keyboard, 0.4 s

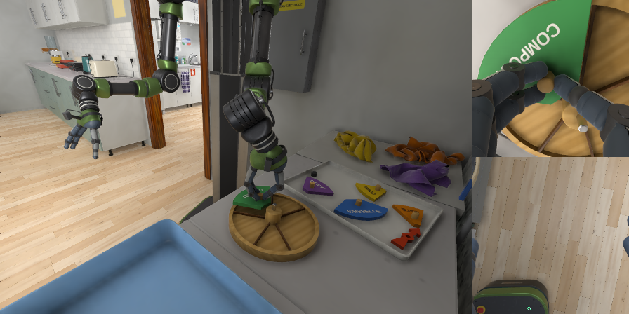R -561 353 744, -23 89 -39, -90 -5 44, 126, tips 0 -75 146, 12 74 147, -12 74 147. L 81 350 489, -5 100 7, 98 6 -16, 4, tips 0 11 145, 12 -11 146, -12 -11 145. Base. Camera 417, 1 44 90, 100 -3 0

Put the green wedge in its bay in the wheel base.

L> d2 f10 s4 i2 e1 j2 x4
